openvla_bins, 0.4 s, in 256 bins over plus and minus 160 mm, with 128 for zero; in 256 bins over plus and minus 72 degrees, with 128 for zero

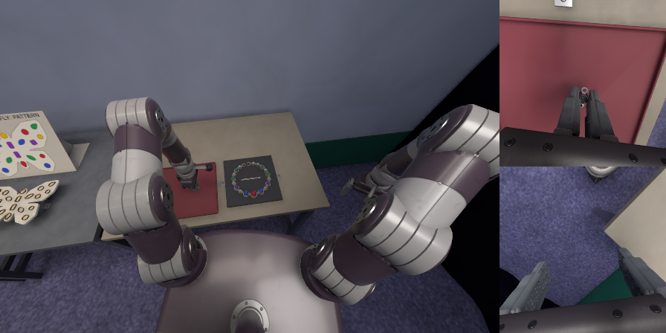R 417 123 701, 0 55 83, -87 -41 27, 94. L -247 92 815, -1 56 83, 3 83 -56, 13. Base. Camera 790, 0 -55 -83

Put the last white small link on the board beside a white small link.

128 128 128 128 128 128 255 174 101 145 128 170 190 25 128 128 128
